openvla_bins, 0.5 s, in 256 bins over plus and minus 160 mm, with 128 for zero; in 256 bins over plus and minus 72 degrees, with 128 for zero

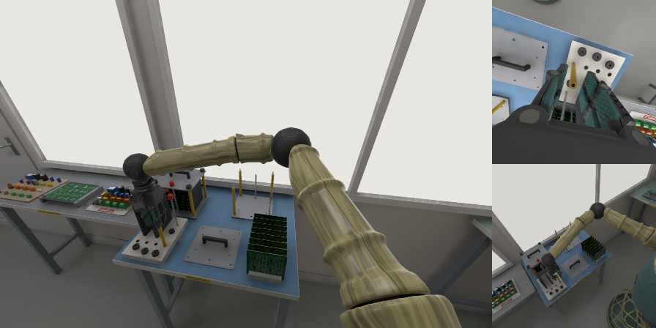R -345 212 700, 0 88 48, -98 -9 16, 32. Base. Camera 1555, 0 -88 -48

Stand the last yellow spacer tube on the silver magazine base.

128 127 128 128 128 128 1 128 128 128
